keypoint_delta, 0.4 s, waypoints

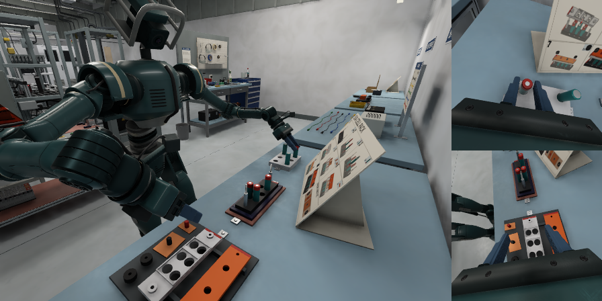R -89 270 344, 38 76 52, 80 0 -59, 72. L 336 362 920, 59 67 -45, -60 0 -80, 29. Base. Camera 428, 0 38 92, 100 -1 0

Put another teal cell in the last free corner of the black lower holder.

R500500501501500500501499499 L501507500500500498501499497 B500500500
